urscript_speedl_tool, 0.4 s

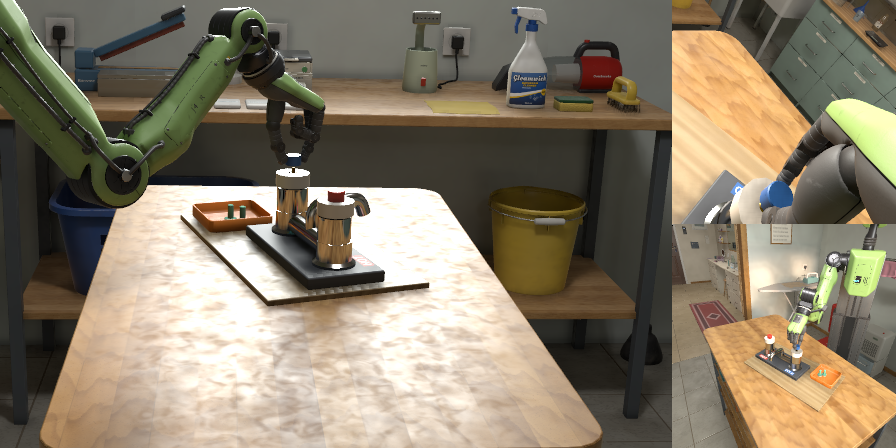R -52 394 1699, 0 100 0, 87 0 49, 10, tips 16 29 124, 16 65 125, 6 44 66, -10 42 58. Base. Camera 547, 1 28 96, 100 -4 0

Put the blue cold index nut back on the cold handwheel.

speedl(in_tool([-0.002, 0.000, 0.015, -0.01, 0.03, 0.05]), a=5)
rq_move(255)
set_thumb([0.000, 0.000, 0.000])
set_index([0.000, 0.000, 0.000])
set_middle([0.000, 0.000, 0.000])
set_ring([0.000, 0.000, 0.000])
set_base([0.000, 0.000, 0.000])
